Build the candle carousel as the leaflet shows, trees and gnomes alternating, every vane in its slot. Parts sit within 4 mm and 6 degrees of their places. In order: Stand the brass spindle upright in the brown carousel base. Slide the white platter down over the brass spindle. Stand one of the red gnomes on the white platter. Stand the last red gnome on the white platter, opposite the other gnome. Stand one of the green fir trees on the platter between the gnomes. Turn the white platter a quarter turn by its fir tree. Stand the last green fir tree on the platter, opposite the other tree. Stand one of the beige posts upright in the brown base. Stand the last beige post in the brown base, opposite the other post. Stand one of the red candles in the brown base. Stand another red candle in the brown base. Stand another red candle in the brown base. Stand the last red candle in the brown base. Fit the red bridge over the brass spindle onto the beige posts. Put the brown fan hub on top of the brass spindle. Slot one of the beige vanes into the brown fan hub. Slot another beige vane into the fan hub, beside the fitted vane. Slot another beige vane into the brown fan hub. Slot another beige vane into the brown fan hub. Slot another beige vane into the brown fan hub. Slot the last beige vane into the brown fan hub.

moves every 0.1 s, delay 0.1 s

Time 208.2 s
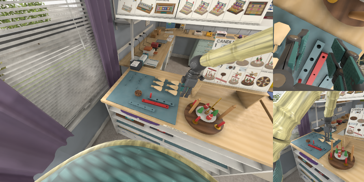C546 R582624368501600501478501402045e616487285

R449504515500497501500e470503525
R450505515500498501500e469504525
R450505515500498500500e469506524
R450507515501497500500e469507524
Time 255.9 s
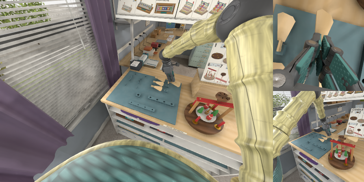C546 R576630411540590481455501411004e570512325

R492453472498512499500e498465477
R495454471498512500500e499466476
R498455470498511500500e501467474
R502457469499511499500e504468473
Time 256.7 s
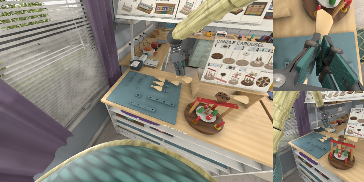C546 R577594384533589467429501430004e571482303

R526477463499511500500e518480470
R531483463498511500500e519483472
R534487464498511499500e519485474
R537490464498511499500e520487475
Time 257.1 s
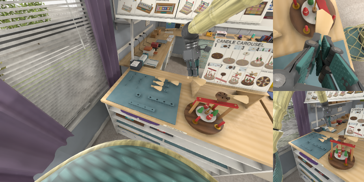C546 R588584368528588462419500442004e577472289

R539493463499511499500e521489475
R539496463499511500500e521490475
R539497463499511500500e521492476
R538499463499511499500e508491479
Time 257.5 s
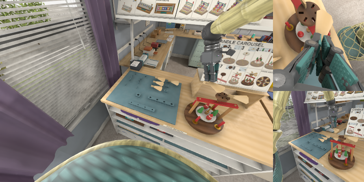C546 R605582352521588457410500456004e586467278

R537501462499511499500e495490484
R532504464498510499500e485490491
R526506467499509499500e486493495
R519508474499506499500e486495499
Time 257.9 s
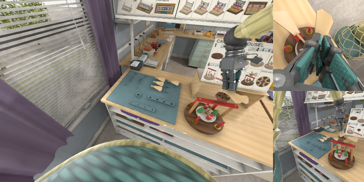C546 R620583336514587453404500470004e587463270

R512508482e484497503
R505505491e487499504
Re494500502
hold
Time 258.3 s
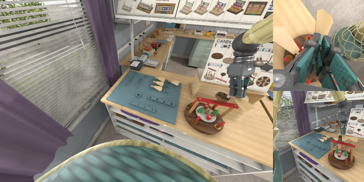C546 R624586329513587452403500474004e581461270

hold
hold
hold
R500500500
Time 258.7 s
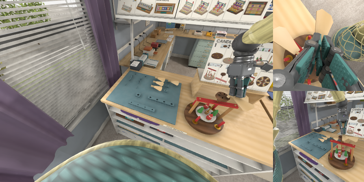C546 R624586330513587452403500474004e581461270

R501501499500500501500
R501502499501500502500
R502503499501501503500
R501503499501501503500
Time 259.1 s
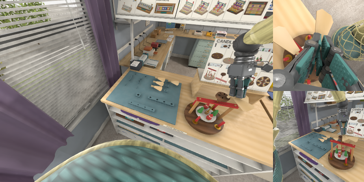C546 R625587329511587452403498474004e582461270

R500504500
R500505500
R499505500
R499505500
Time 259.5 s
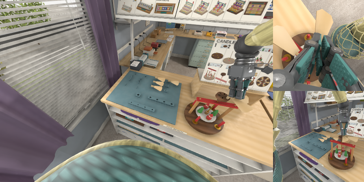C546 R625589329509588453403496475004e585462270

R499505500
R499505500
R499504501500500499500
R499504501500500498500
